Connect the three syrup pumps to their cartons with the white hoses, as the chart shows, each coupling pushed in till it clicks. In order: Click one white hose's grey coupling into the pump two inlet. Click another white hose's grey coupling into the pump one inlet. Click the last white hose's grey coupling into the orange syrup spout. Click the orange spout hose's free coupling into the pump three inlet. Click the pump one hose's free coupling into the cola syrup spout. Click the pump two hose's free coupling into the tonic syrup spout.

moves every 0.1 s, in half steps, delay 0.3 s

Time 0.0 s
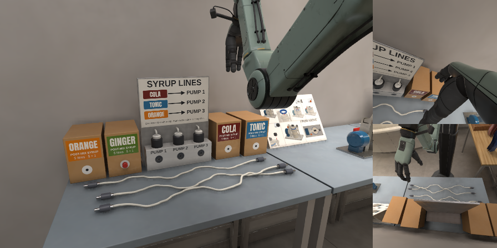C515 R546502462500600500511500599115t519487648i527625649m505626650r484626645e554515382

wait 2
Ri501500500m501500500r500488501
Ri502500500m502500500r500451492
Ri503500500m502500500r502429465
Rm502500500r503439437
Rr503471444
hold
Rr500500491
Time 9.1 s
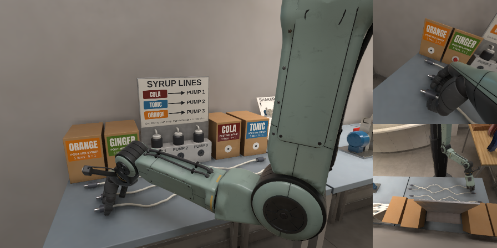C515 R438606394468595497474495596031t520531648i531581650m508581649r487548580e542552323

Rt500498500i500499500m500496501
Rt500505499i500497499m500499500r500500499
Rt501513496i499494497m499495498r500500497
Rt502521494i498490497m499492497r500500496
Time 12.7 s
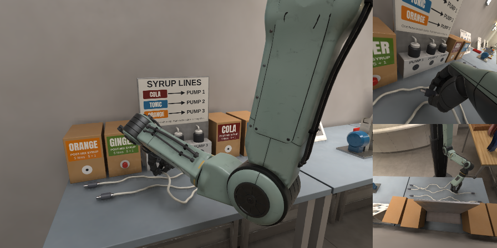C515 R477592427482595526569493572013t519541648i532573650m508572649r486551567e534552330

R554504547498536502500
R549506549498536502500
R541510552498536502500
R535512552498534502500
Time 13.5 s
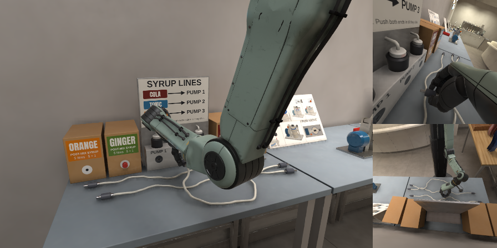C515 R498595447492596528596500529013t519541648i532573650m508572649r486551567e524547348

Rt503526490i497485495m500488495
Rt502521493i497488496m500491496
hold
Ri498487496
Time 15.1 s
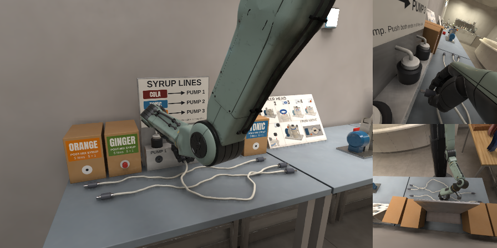C515 R497596460495596529598500518013t519540648i531572650m508573649r486551567e518541361

Rt503523492i497487495m499490496
R498500504t503522493i498487496
Rt503525491i498486495m499489495
Rt504527490i498485495m499488495
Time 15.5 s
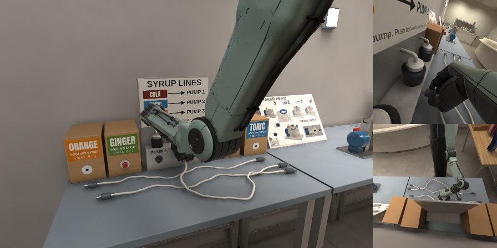C515 R497596462495596529598500518013t519540648i531572650m508573649r486551567e517540363

R498500504t505536484i496480492m499483492
R495500508t506543479i495477490m499480490
R493500511t507544479i495476490
R488500515m499479490
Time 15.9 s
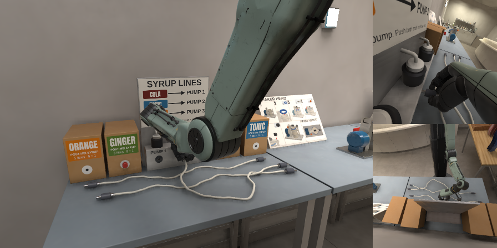C515 R496596462495596529598500518013t519540648i532572650m507572649r486551567e516540363

R486498519t507543479
R486498519t507544478i497474490
R484498523
R482500524
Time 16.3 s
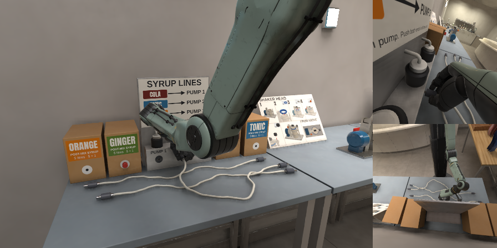C515 R495596464495596529598499518012t518542648i530573651m506572649r486551567e515539365

R480500524t509544478m502477489
R480500520
hold
R486500519
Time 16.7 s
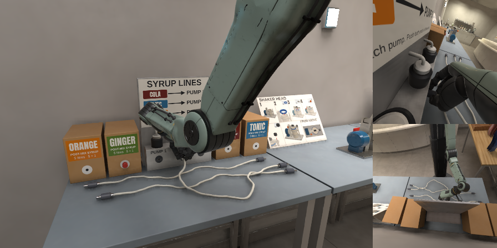C515 R495595465496596528599499517011t516542648i535571651m505573650r486551567e514537368

R493502513
R498502504
R500502498
R500502498
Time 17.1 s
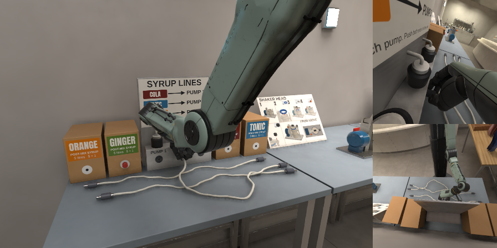C515 R495596464496596528599499516011t519542648i537570651m513574650r486551567e514537368

hold
hold
R498502502t503533486i491483493m495482492
Rt501510497i497495498m498495498
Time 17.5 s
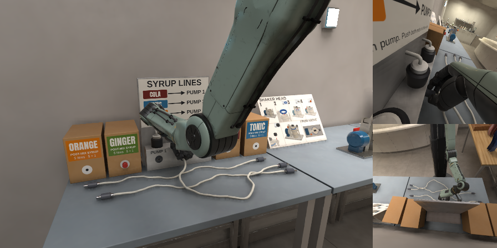C515 R496596464495595529598500517011t520542649i537570651m513573650r486551567e515539366

R498502502t500499500i501500500m501500500
Ri502500500m501501500
Ri501501500m501501500
Rt500500499
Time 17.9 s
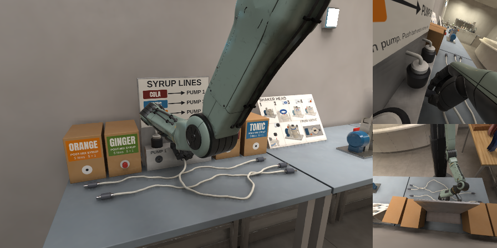C515 R496596464495595529598500518013t520541649i535571651m511574650r486551567e515539366

Rt500498499i500503499m501503499
R498500500t500494499i499508499m500506499r500498504
R500490498t499490500i497511499m498510499r500497507
R501478492t499492501i495508500m497509500r500498509
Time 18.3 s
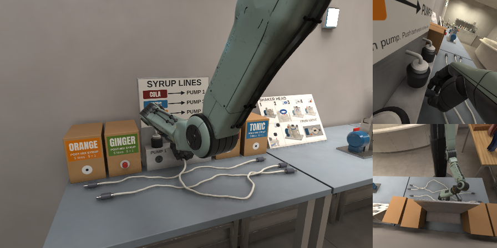C515 R496596464495596529598500518016t520539649i537573651m512575650r486551567e515539365

R496468480502492500500t500496500i496503500m497503500r500499507
R491464469502484498500i497499500m498498500r500500505
R486470458504478498500t500501500i498499500m498496500r500500503
R478476454506474499500r500500502
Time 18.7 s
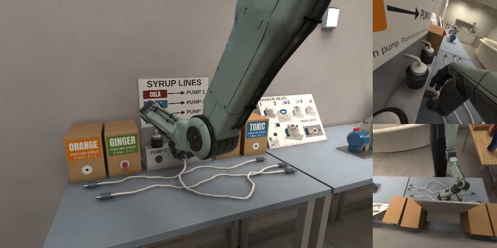C515 R495592463494595529598500519035t519530649i533583650m510586650r487549575e516539365

R473484449506468497500
R471490449506466497500
R467494451504464496500
R462496454504464496500
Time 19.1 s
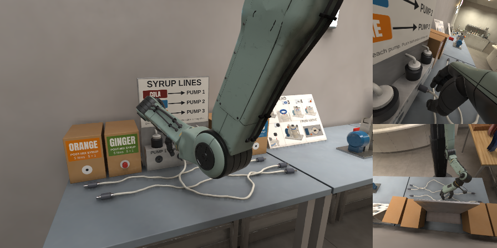C515 R491586454490594532593497537033t519530649i531582650m508582650r487549579e520545354

R458500460504464498500
R456502461502464498500
R451502463502464496500
R449504465502464496500
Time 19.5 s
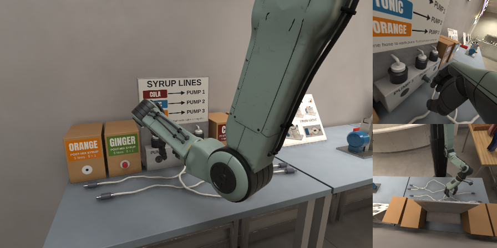C515 R483585443484594532579493560032t519531649i531582650m508582650r487549579e526549341

R449506467502464496500
R447506467504464496500
R449506465504464496500
R449504465504464496500
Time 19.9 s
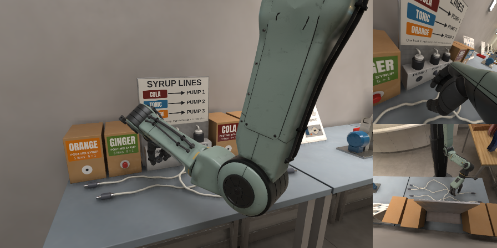C515 R472585435479594528560489580032t519531649i531582650m508582650r487549579e531551334

R449506467504464496500
R449506467504464498500
R449508467502464500500
R453514467502464500500
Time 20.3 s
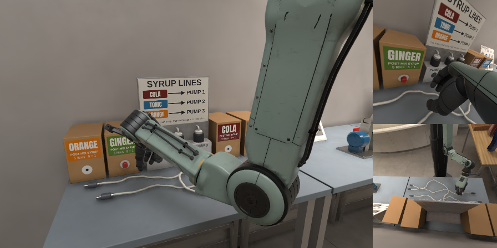C515 R461586427476594525535484592032t519531649i531582650m508582650r487549579e534552330

R455518467502464500500
R457522468500464502500
R461526470498466502500
R467528473498468502500
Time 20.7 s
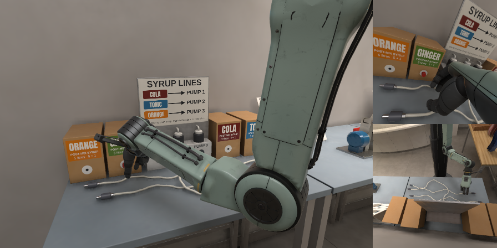C515 R451588420471594521512482598032t519531649i531582650m508582650r487549579e537552327

R474526477498474504500
R481520484498482504500
R491510493498492502500
hold
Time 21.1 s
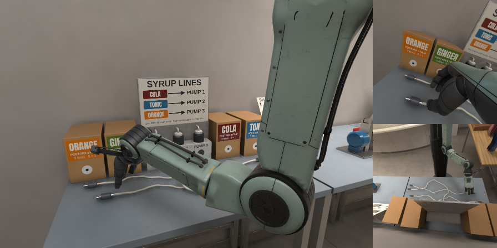C515 R441594412467594512484482597032t519531649i531582650m508582650r487549579e538552326

hold
R488508499494500499500
R476516498490498499500
R472524499488498497500
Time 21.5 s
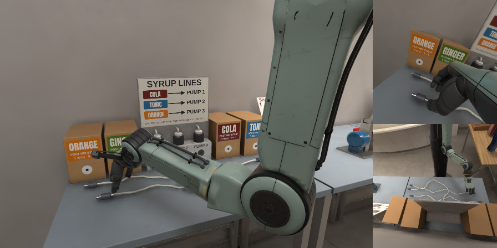C515 R439596410465593509479483596032t519531649i531582650m508582650r487549579e539552326

R474530499488500497500
R484532498490500497500
R494530499494500499500
R500524500496500500500
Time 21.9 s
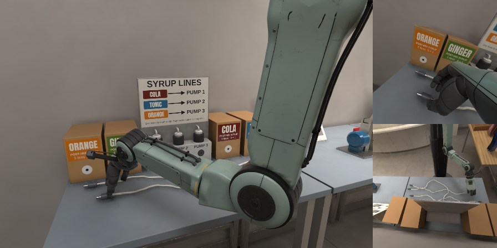C515 R435600410467594502478490597032t519531649i531582650m508582650r487549579e535552329

R502518500496500500500
hold
R500512498m500501501
hold
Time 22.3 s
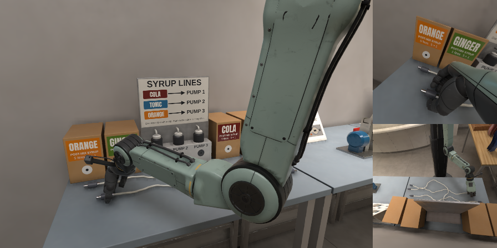C515 R433606409467595498478495597032t519530649i531582650m508581649r487549579e532551331

Rm500501502
Rt500501500i500499500
Rt500505500i500495500m500497501
Rt500508500i500492500m500494501
Ri500490500m500491501
Ri500495500m500496501
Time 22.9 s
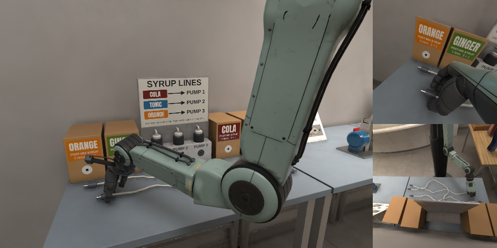C515 R433606410467594497478495597032t520530649i531582650m508581649r487549579e531551331

Rt500504500i500496500m500496501
Rt500503499m500499500
Rt501511496i499494498m499495498r500500498
Rt502518494i498490497m499491497r500500496
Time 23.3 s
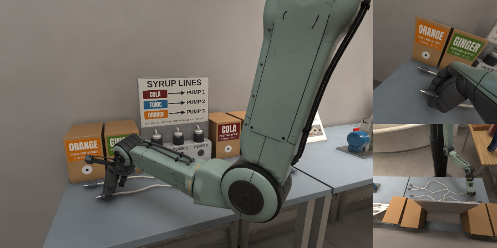C515 R433606410467594498478494597018t519537649i531574650m508575649r487549579e531551331

Rt502520494i498489496m499490497
Rr500500496
Ri498488496r500500497
R502510496r500500497
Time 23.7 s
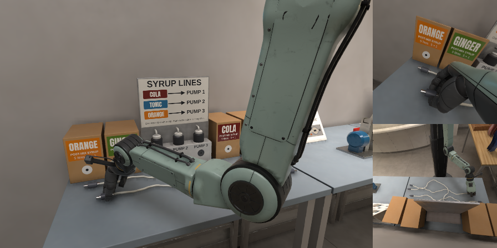C515 R433606410467594498478495597015t519540648i531573650m508574648r487549578e531551331

R502504496r500501497
R502496496498502498500
R504482498500506500500r500501497
R504466502504510500500t502516495i498490497m500493498r500501497
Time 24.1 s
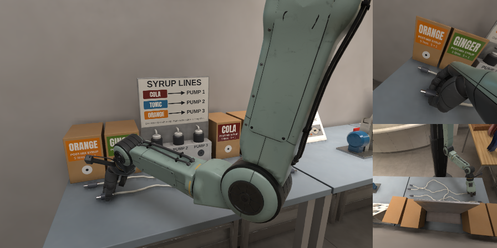C515 R433606410467594497478495597014t519540648i531573650m508574649r487549573e531551331

R506462503506518501500t502513496i498492497m500495498r500501497
R508466503508522501500t502514496i498491497r500501498
R508474503508522501500t503516495i498490497m499493497r500501499
R506482503508518501500t503518494i498489496m499492496
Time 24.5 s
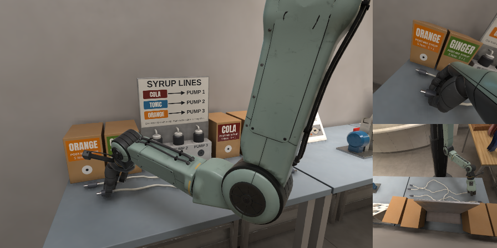C515 R434601410467595501484493598014t519540648i531572650m508573650r486550569e532551331

R504490502t503519493
Rt503516495i498490496m500493497
Rt502513496i499492497m500495498
hold
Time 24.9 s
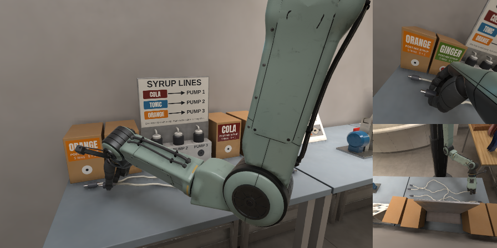C515 R435596411467594511498488599014t519540648i531572650m508573649r486551568e532551329

R502500500500502498500t502515495i498490497m500494498
R509496507500510498500t503518494i498489496m500493497
R519492514500520500500t503519494m500492497
R528488521500528500500t503520494i498488496m500491497
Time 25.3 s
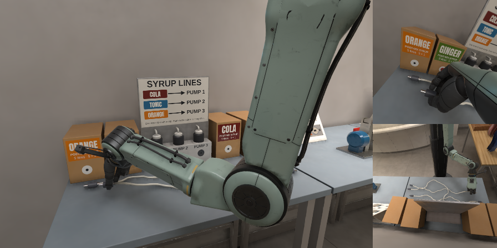C515 R435596411468594511498488599014t519540648i531572650m508573649r486551568e532551329

R536488526498534500500
R537490528498536500500t503523493i498487496m499490496
R539492528498538498500t503525491i497485495m499488495
R540494526496538498500t504528489i497484494m499487494
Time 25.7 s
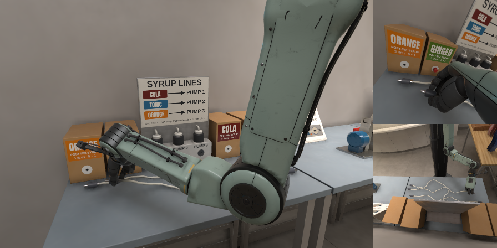C515 R440594415470594516515488598013t519540648i531572650m508573649r486551568e531551330

R540494526496536500500
R542498524496536500500t504530488i497483494m499486494
R544500524496538500500t503527490i498485495m499487495
R542500524494538501500t503528489i498484494m499487494
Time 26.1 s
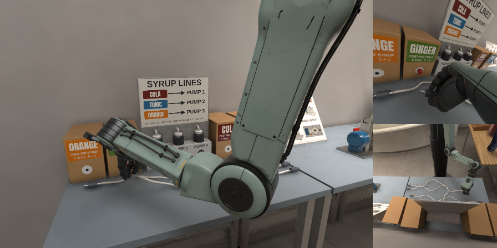C515 R448592420475594521539490592013t519540648i531572650m508573649r486551568e527550333

R542502524494536501500t504530488i497483494m500486494
R542502526496536502500
R542502524496536504500
R540502526496536504500t503528490i497485495
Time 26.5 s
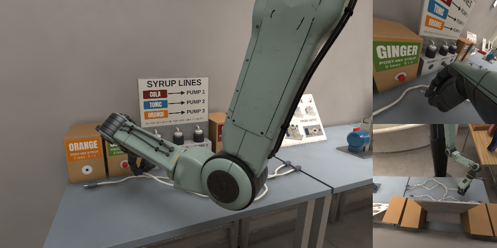C515 R459592427480595524566494575012t519540648i532571650m507572650r486551568e523549337

R540504526496536502500t504530488i497483494
R535504530496536504500t503528489i498484494m499487494
R533508531496538504500t504531488i497483494m499485494
R527508533498536502500
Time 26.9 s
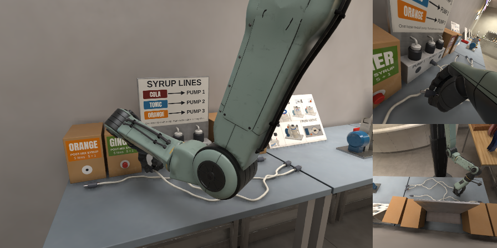C515 R468593433485595526584499554013t519540649i531571650m508572650r486551568e520548342

R521510532498532502500
R513510527498526502500i497483493m499485493
R508508521500518502500
R505502513500510502500
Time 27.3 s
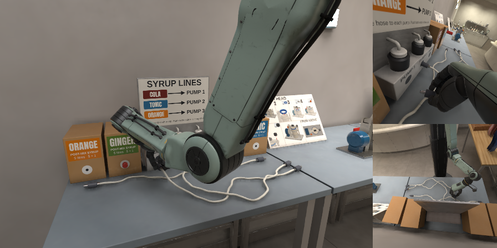C515 R475594440489596527596502529012t519540649i531571651m508572650r486551568e515544350

Rt504529489i497484494m500487494
Rt503523492i498487495m500489495r500501499
hold
hold
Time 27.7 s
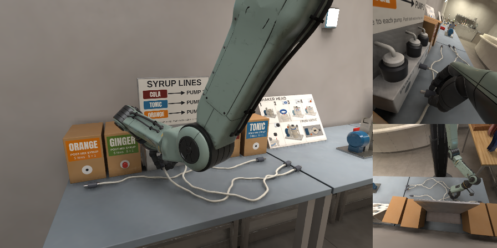C515 R476596444491596528598504518012t519540649i531571650m508572650r486551568e511541356

Ri498487496
hold
hold
R500500500
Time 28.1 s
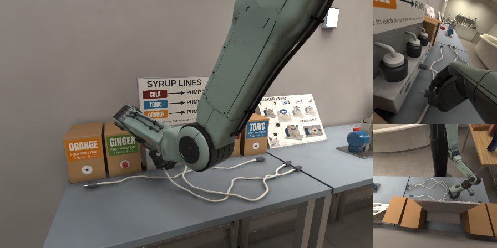C515 R476596444491596528598504518013t519539649i531570650m508572650r486552567e511541356

R497500508
R496500516500502500500
R494500523502504498500
R491500529502506500500
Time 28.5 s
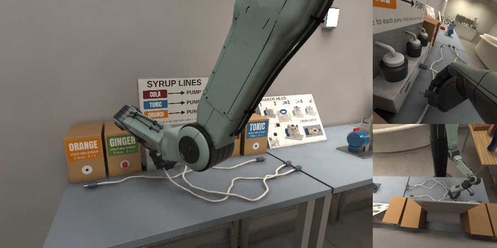C515 R476596444491596528598504518013t519539649i532570651m508572650r486552567e511541356

R491498527
R494498523500502500500t503525491m499488495
R494498518t503524492m499489495
R495498514
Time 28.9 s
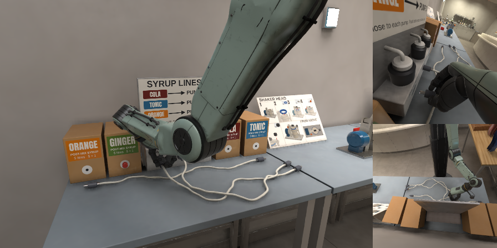C515 R475596450492595529599504515013t519539649i532570651m508572650r486552567e508538360

R497500512
R497500510
R495498508t504526491i497487495m499488495
R495500508t504529490i496486495m499487494r500500501
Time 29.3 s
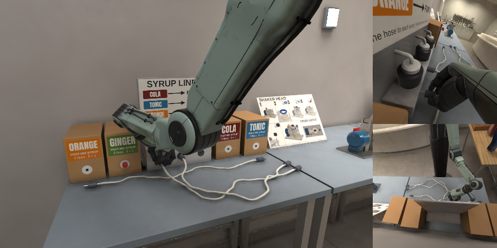C515 R474596453493596529599503514013t519539649i532570651m508572650r486552567e505536364

Rt505531488i496484494m499485493
Rt505533487
R497500506
R500500500
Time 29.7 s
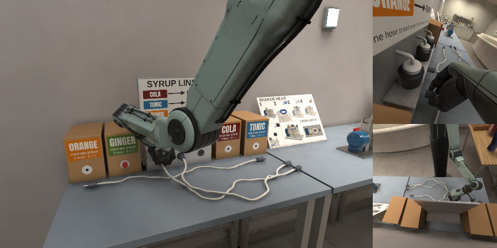C515 R474596453493596528599503514012t517539649i531570650m507572650r486552567e505535365

R501500492
R504500480
R509500473t505526491i497487495m500488495r500500499
R511500473t504524492i498488495m500489495
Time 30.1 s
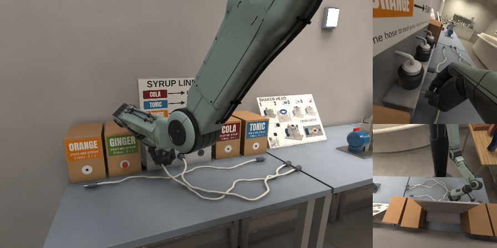C515 R474596453492595529599504514012t517540649i531570650m507572650r486552568e505535365

R508500479
R506500484
R503500490
hold
